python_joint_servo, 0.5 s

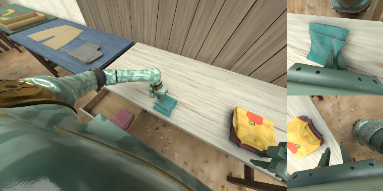R joints 108 78 -121 134 95 -82 7, 355 -327 942, 14 1 -99, -95 27 -13, 32. L joints 54 33 -69 86 93 -80 64, 480 121 806, 1 -35 -94, 6 93 -35, 12. Torso joints 350. Base. Head 32 56. Camera 122 37 1374, 47 30 -83, 53 -85 0
right.servo_j([1.886, 1.364, -2.116, 2.330, 1.650, -1.435, 0.131])
right.gripper.move(0.032)
left.servo_j([0.943, 0.580, -1.204, 1.498, 1.628, -1.402, 1.111])
left.gripper.move(0.012)
torso.move(0.350)
base.move(0.000, 0.000, 0.000)
head.move(0.557, 0.977)

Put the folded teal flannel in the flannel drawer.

left.servo_j([0.935, 0.576, -1.198, 1.500, 1.624, -1.386, 1.103])
left.gripper.move(0.006)
